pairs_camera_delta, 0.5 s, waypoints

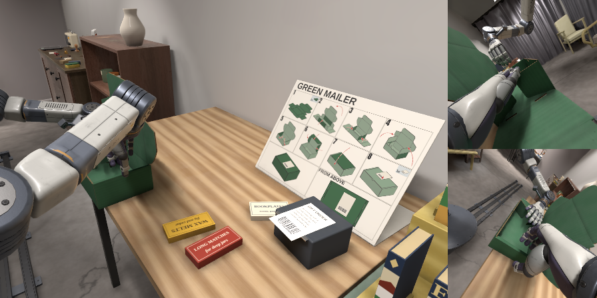R -261 44 776, -2 88 47, -61 -38 70, 49, tips 15 18 124, 21 82 126, 3 81 127, -13 76 121, -28 78 109. L -399 53 996, 20 98 -8, -44 16 88, 28, tips 49 -106 74, 27 -144 97, 4 -153 101, -17 -145 97, -40 -122 86. Base. Camera 1293, 0 -90 -44

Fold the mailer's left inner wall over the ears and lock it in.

R: position x=-26 y=-25 z=+43 rotation rx=-2.1 ry=+4.6 rz=+0.4 grip=+18 thumb thumb_x=+0 thumb_y=-12 thumb_z=+0 index index_x=+0 index_y=+5 index_z=-1 middle middle_x=+0 middle_y=+7 middle_z=-1 ring ring_x=+0 ring_y=+13 ring_z=+0 little little_x=+0 little_y=+13 little_z=+0 | L: position x=-2 y=+7 z=+4 rotation rx=-0.4 ry=-0.6 rz=+1.0 grip=+2 thumb thumb_x=+2 thumb_y=+2 thumb_z=+1 index index_x=+0 index_y=+0 index_z=+0 middle middle_x=+0 middle_y=+0 middle_z=+0 ring ring_x=-1 ring_y=+1 ring_z=+1 little little_x=-1 little_y=+0 little_z=+0 | base forward=+0 left=+0 turn_left=+0.0
